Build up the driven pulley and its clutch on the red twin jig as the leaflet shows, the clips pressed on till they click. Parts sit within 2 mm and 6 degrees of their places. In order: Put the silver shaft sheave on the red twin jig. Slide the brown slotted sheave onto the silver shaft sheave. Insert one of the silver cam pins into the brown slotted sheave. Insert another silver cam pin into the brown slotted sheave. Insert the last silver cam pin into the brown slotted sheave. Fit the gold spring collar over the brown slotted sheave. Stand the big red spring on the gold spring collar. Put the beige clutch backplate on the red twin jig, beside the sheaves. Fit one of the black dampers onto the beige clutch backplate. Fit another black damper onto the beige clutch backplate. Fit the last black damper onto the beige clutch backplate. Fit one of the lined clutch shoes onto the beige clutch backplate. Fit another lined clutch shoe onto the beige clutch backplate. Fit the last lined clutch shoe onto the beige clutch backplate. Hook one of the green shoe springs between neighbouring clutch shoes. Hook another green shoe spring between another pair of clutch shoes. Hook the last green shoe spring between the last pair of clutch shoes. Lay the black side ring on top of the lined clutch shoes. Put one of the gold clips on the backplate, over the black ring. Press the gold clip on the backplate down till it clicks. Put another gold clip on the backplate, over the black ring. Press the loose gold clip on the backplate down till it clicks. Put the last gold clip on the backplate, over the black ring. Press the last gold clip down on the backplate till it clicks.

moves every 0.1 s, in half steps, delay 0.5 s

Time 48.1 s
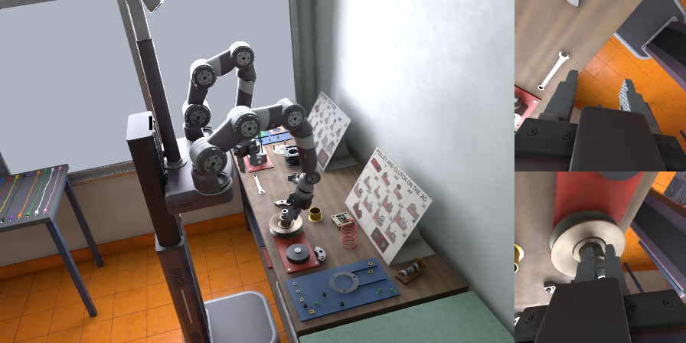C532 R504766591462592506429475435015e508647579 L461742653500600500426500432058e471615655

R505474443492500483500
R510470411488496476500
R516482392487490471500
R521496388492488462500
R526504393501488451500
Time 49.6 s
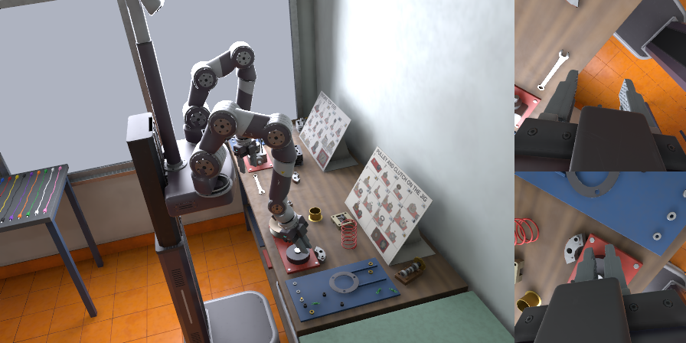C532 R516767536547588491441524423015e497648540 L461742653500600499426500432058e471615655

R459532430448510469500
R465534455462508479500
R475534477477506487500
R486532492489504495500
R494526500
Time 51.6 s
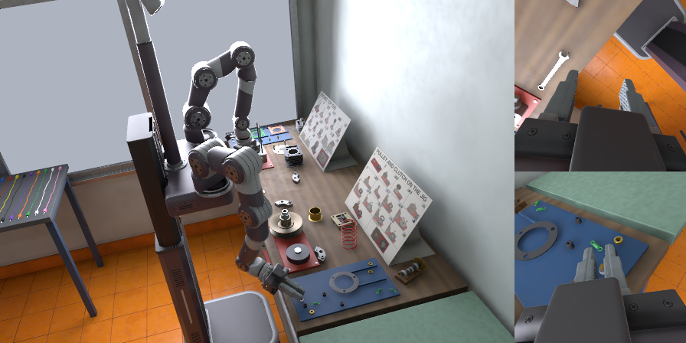C532 R507784505581531449447500415015e475700522 L462742653500600500426500432058e471615655

hold
hold
R498498501500500500497
R498498501500500500496
hold
R498498499500500500497
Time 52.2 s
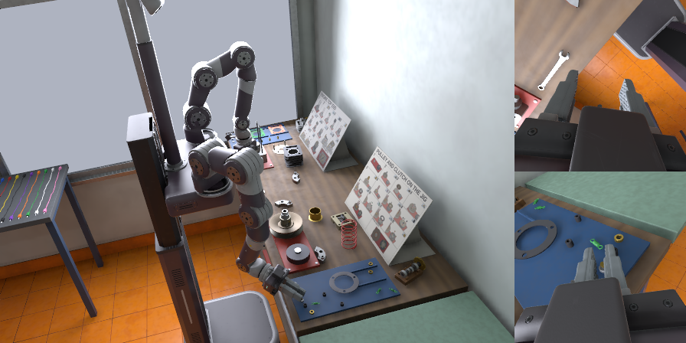C532 R507785505580531449446500416015e475702523 L462742653500600500426500432058e471615655

hold
hold
R500496500
R500484500
R499470502502500501500
R509456505512500501500
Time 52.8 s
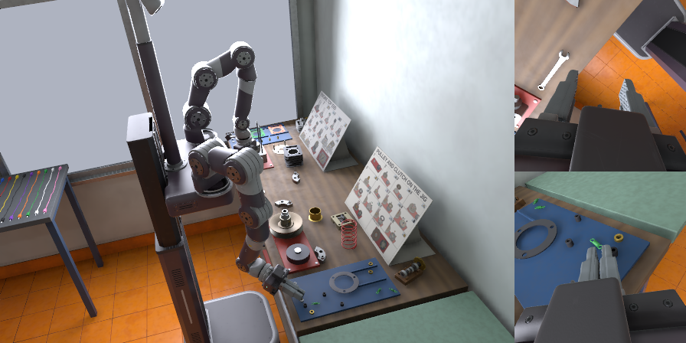C532 R507785505580531449446500416007e475701523 L462742653500600500426500432058e471615655

R522450510526502503500
R533456515541504509500
R538462521553508513500
R535466524557516518500
R527468524556520522500
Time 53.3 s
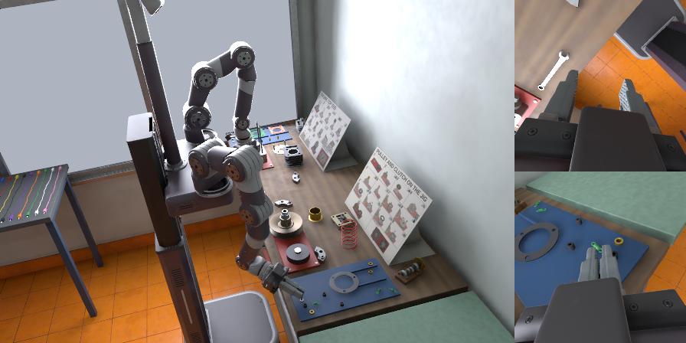C532 R507781505580533450446501416007e477695522 L462742653500600500426500432058e471615655

R518472524553524525500
R512476522551526527500
R504480522546530529500
R498482520543532533500
R492486521540534534500
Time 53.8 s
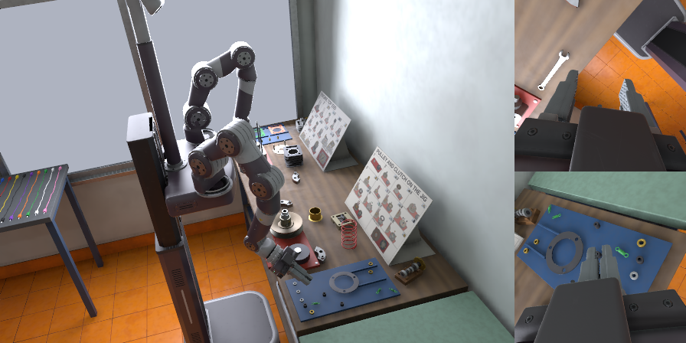C532 R516769511568564465435531431007e490665524 L462742653500600500426500432058e471615655

R486488519538536536500
R482492520533540536500
R480496519530542535500
R482502520524546532500
R482506520519548528500
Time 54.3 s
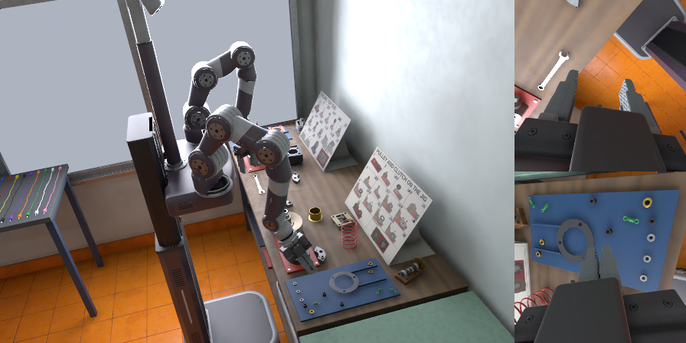C532 R518765516542588480413533463007e494643528 L462742653500600500426500432058e471615655

R489506518513538520500e542504491 Le498500499
R494504513507524512500e544502490 Le496500499
R496504507502512507500
hold
hold
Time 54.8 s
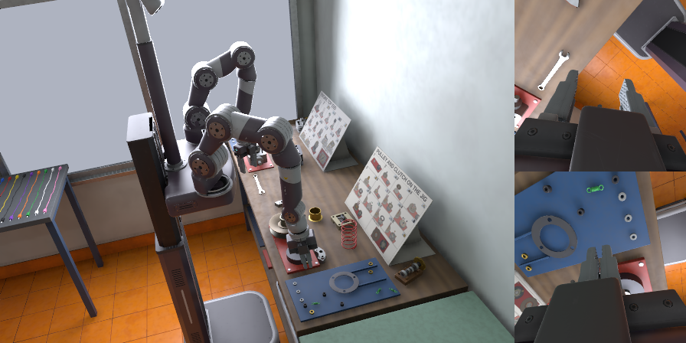C532 R513764521509600496401509507007e498639528 L462742653500600500426500432058e471615655

hold
hold
hold
B500507500
B500519500
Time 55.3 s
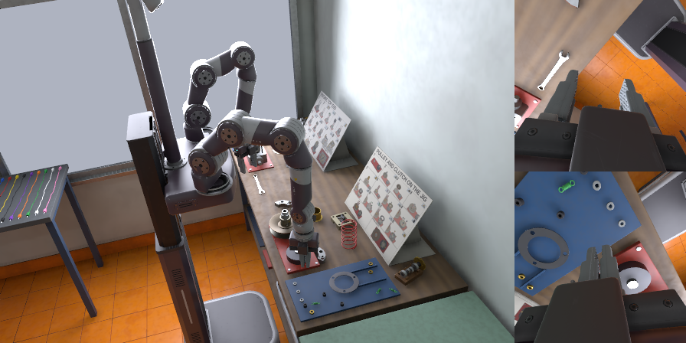C532 R512766524500600500403500523007e505639526 L462742653500600500426500432058e470615655

B500532499
B500543499
B501553499
B501559499
B500562499
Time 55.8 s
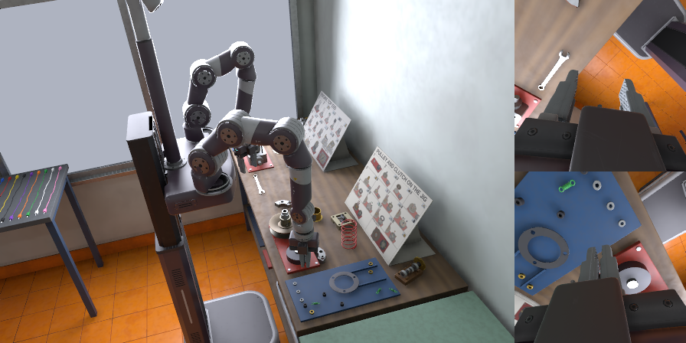C532 R512766525500600500403500523007e504639530 L461742654500600500426500432058e470615659

B500562499
B501559498
B501553498
B500543499
B500533500
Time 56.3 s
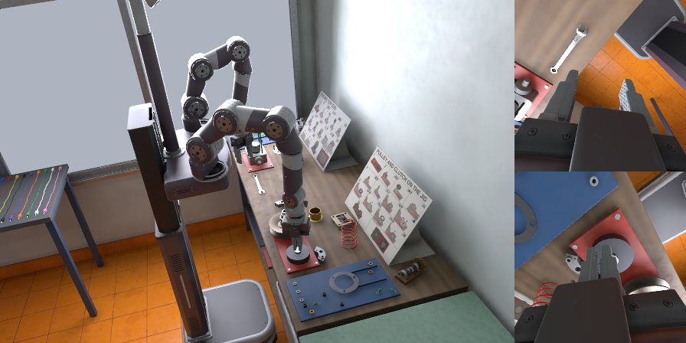C532 R506765552500600500403500523007e498639558 L456742681500600500426500432058e464615686

B500520500
hold
hold
hold
hold
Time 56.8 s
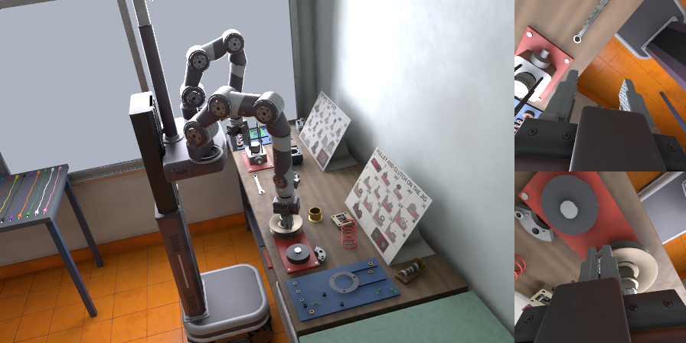C532 R499765581500600499403500524007e492639583 L450742710500600499426499433058e459615711

hold
hold
hold
hold
R493474504504512501500
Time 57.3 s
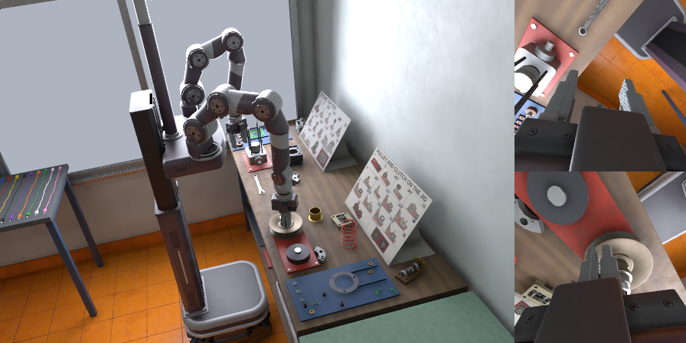C532 R499766581500600500403500524007e491639584 L450742710500600500426500433058e458615713

R486452513507526504500
R479454523513540504500
R473470530517550505500
R473482530520554503500
R474492528520556502500
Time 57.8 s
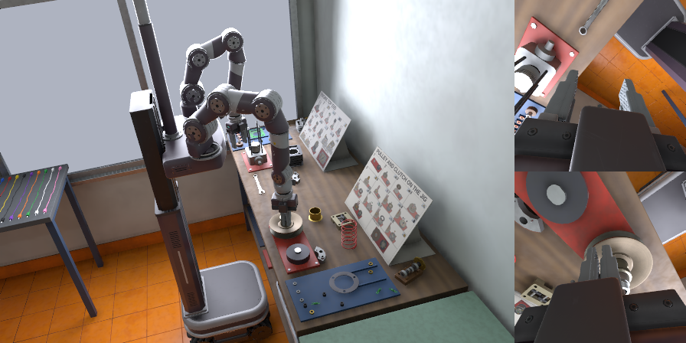C532 R499765581499600500403499525007e490637585 L449742711500600500426500433058e458615713

R475496528521556500500
R477498529519554497500
R477500529520554495500
R477506529519554493500
R477522529517554490500
